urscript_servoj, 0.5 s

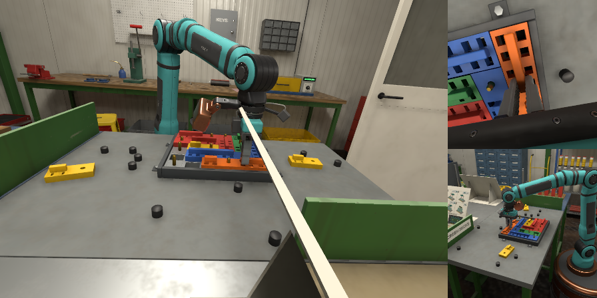R joints -11 4 101 0 75 122, 680 116 52, 0 0 -100, 93 -37 0, 11. Camera 1130 -166 303, -83 40 -39, 40 91 7
servoj([-0.1854, 0.0657, 1.7544, -0.0026, 1.3166, 2.1346])
rq_move(229)

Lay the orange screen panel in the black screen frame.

servoj([-0.1850, 0.0667, 1.7554, -0.0018, 1.3158, 2.1288])
rq_move(187)
